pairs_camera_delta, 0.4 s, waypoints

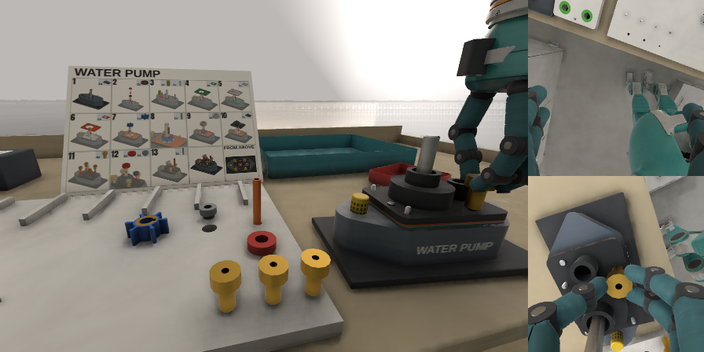R 243 -2 250, 0 95 31, -13 31 -94, 15, tips 0 -16 145, 12 16 146, -12 16 146. L -355 -194 -83, 0 95 31, 88 -15 46, 126, tips 0 75 145, 12 -74 147, -12 -74 147. Base. Head -29 18. Camera 188, 0 -95 -31

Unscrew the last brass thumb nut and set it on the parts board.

R: position x=-1 y=+0 z=-1 rotation rx=-0.4 ry=-34.3 rz=-11.4 grip=-14 thumb thumb_x=+0 thumb_y=+15 thumb_z=-6 index index_x=+0 index_y=-12 index_z=-4 middle middle_x=+0 middle_y=-11 middle_z=-4 | L: position x=+0 y=+0 z=+0 | base forward=+0 left=+0 turn_left=+0.0 | head pan=+0.2 tilt=-0.1
